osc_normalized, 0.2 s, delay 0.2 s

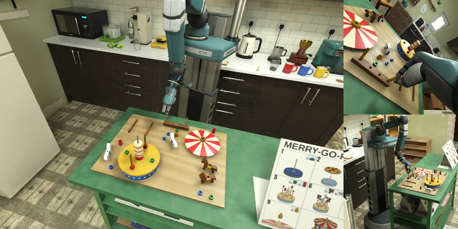R 412 76 985, 11 -7 -99, 95 30 9, 0, tips 15 37 125, 16 54 126, 6 44 74. Base. Camera 1016 508 1543, -67 -44 -60, -58 81 5

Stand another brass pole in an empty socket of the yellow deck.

[0.127, 0.017, 0.188, 0.000, 0.000, 0.000, 0.99, 0.006, 0.035, -0.014, 0.007, -0.032, -0.009, -0.001, -0.002, -0.016, 0.000, 0.000, 0.000]
